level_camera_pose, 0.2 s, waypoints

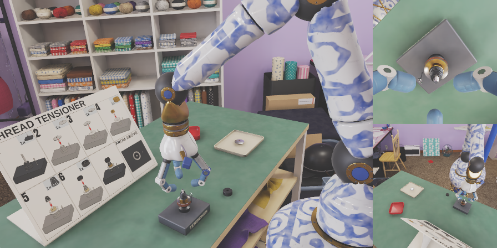R -41 462 642, 2 100 0, -96 2 28, 44, tips 0 -30 132, 26 15 133, -26 15 133. Base. Camera 565, -3 42 91, 100 7 0
R490616411502600500404502528044t500500500i500500500m500500500 B500500500

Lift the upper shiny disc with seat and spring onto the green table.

R489617410502600500404502527044t500501500
